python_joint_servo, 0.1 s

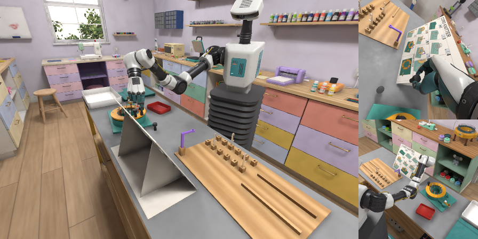R joints 62 20 77 46 -107 -38, 627 -295 175, 0 0 -100, 67 74 0, 10, tips 15 30 124, 15 64 125, 7 45 62, -10 43 56, -22 41 51. Torso joints 270. Base. Camera 1183 263 504, -75 -47 -46, -53 85 1
arm.servo_j([1.077, 0.342, 1.341, 0.796, -1.866, -0.662])
arm.gripper.move(0.010)
arm.move_thumb(0.015, 0.030, 0.124)
arm.move_index(0.015, 0.064, 0.125)
arm.move_middle(0.007, 0.045, 0.062)
arm.move_ring(-0.010, 0.043, 0.056)
arm.move_little(-0.022, 0.041, 0.051)
torso.move(0.270)
base.move(0.000, 0.000, 0.000)

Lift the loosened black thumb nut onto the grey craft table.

arm.servo_j([0.925, 0.422, 1.586, 0.889, -1.882, -0.513])
arm.gripper.move(0.000)
arm.move_thumb(0.015, 0.048, 0.118)
arm.move_index(0.018, 0.045, 0.119)
arm.move_middle(0.007, 0.045, 0.063)
arm.move_ring(-0.010, 0.043, 0.055)
arm.move_little(-0.021, 0.041, 0.051)
